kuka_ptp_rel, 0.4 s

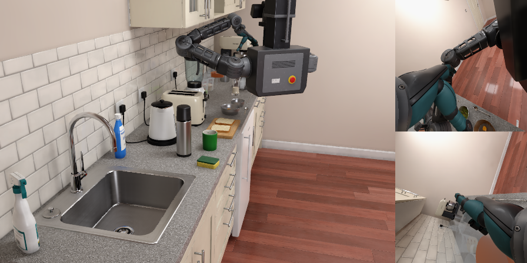R joints 93 -3 -105 81 -163 106 32, 648 62 1216, 98 18 6, 19 -94 -27, 0, tips 66 95 79, 22 47 62, 5 46 57, -12 43 51. L joints 117 53 -65 132 124 -75 19, 260 64 1346, 0 0 -100, -32 95 0, 96, tips 15 37 106, 21 -129 107, 4 -131 108, -12 -131 105. Torso joints 417. Base. Camera -2046 1153 1733, 89 -29 -35, -31 -95 0

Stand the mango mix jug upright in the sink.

R: PTP_REL {A1 9.61, A2 7.19, A3 -10.65, A4 8.97, A5 10.11, A6 -1.34, A7 9.41}
L: PTP_REL {A1 -0.20, A2 0.10, A3 -0.15, A4 0.21, A5 -0.23, A6 0.18, A7 -0.06}
L: GRIP(95.4)
